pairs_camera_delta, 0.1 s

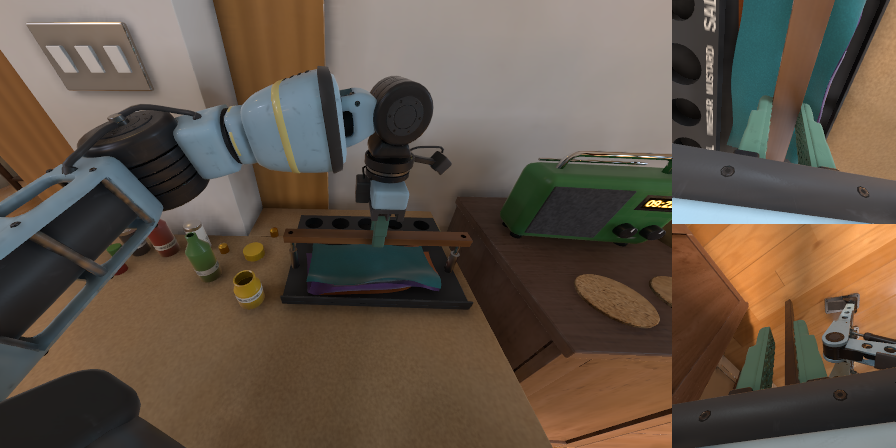R 435 340 69, 0 78 62, -37 58 -73, 20. L 76 20 412, 0 78 62, -4 62 -78, 23. Base. Head 22 38. Camera 372, 0 -79 -62

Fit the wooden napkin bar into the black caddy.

R: rotation rx=+0.1 ry=+0.0 rz=-0.1 | L: position x=-1 y=+3 z=+3 grip=-23 | base forward=+0 left=+0 turn_left=+0.0
